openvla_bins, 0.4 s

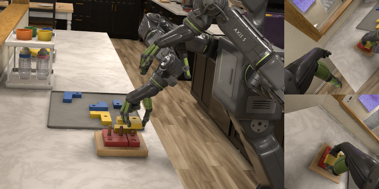R -20 94 1579, -9 96 27, -98 -4 -17, 33, tips 15 24 124, 24 71 125, 6 71 125, -10 42 56, -22 42 51. L 65 -62 1290, -9 96 28, 99 12 -11, 96, tips 15 12 123, 21 -106 124, 4 -106 125, -13 -107 122, -28 -104 102. Base. Camera 1555, 9 -96 -28

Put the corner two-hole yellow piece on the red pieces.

126 133 129 133 128 133 48 128 128 128 128 128 128 128 128 128 128 128 128 128 128 128 128 128 128 128 128 128 255 128 128 128 128 128 128 128 128 128 128 128 128 128 128 128 128 128 128
